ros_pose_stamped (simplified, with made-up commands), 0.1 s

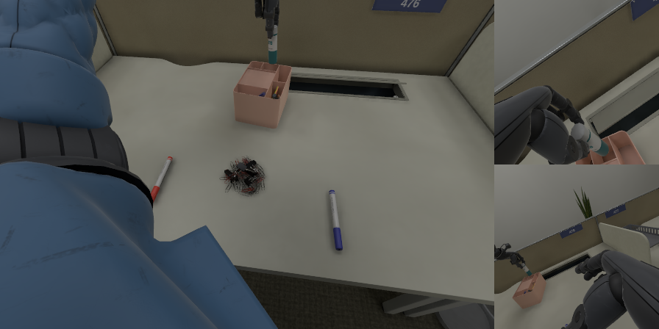R 450 -45 315, -17 83 -53, 98 21 1, 96, tips 17 -13 122, 29 106 123, 6 107 125, -18 107 121. L 634 561 204, 6 -10 -99, -74 -68 2, 9, tips 17 -29 124, 25 -66 125, 6 -44 68, -13 -41 60. Camera 174 62 451, 39 51 -77, 79 -61 0
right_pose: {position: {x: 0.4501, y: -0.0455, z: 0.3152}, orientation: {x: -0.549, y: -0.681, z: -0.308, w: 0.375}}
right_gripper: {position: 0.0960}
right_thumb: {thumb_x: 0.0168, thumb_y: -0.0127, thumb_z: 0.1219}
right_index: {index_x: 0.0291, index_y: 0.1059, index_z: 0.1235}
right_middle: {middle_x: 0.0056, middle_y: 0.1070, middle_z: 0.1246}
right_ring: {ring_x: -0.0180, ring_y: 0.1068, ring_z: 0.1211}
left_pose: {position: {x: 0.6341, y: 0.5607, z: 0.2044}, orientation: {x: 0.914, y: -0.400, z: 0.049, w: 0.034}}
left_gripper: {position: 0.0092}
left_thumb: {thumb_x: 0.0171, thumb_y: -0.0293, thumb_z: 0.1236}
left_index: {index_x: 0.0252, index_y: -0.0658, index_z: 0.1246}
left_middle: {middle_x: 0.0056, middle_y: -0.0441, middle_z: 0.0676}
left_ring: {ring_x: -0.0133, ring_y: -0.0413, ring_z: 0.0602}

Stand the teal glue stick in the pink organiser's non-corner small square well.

right_pose: {position: {x: 0.4500, y: -0.0455, z: 0.3152}, orientation: {x: -0.548, y: -0.681, z: -0.309, w: 0.374}}
left_pose: {position: {x: 0.6341, y: 0.5614, z: 0.2034}, orientation: {x: 0.915, y: -0.401, z: 0.047, w: 0.027}}
left_gripper: {position: 0.0000}
left_thumb: {thumb_x: 0.0180, thumb_y: -0.0332, thumb_z: 0.1230}
left_index: {index_x: 0.0252, index_y: -0.0622, index_z: 0.1236}
left_middle: {middle_x: 0.0056, middle_y: -0.0441, middle_z: 0.0668}
left_ring: {ring_x: -0.0133, ring_y: -0.0415, ring_z: 0.0600}
